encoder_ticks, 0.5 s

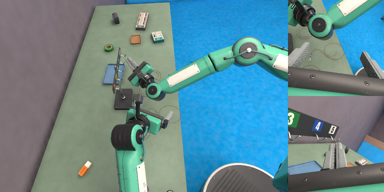R joints 100 -16 -129 54 -165 73 86, 847 129 209, 98 -13 17, -20 -80 57, 2. L joints 45 56 -21 113 -75 73 -26, 561 242 224, 29 -80 -53, -94 -35 1, 110. Torso joints 564. Camera 284 502 816, 47 -37 -80, -68 -73 -7
3183,1866,581,2659,171,2880,3023,2,2563,2690,1814,3337,1196,2879,1751,110,564

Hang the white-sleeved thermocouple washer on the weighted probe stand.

3183,1866,582,2657,171,2878,3021,23,2563,2690,1814,3337,1196,2879,1750,110,564
